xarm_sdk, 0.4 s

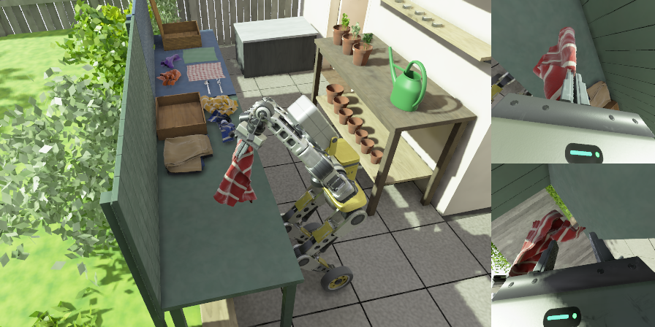R 403 -142 1010, 41 82 -41, -43 -22 -88, 60. L 481 97 1227, 48 -8 -88, 59 -71 38, 3. Base. Camera 769 1112 2112, -22 -71 -66, -95 32 -3
right.set_servo_cartesian([402.8, -141.6, 1010.1, -114.8, 15.0, -33.7])
right.set_gripper_position(463)
left.set_servo_cartesian([480.7, 97.5, 1226.9, 156.3, -16.9, 46.9])
left.set_gripper_position(22)
base.move(0.0, 0.0, 0.0)

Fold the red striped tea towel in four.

right.set_servo_cartesian([406.3, -134.1, 1001.1, -117.3, 28.9, -42.9])
left.set_servo_cartesian([486.6, 96.8, 1230.2, 153.3, -14.1, 52.8])
left.set_gripper_position(40)
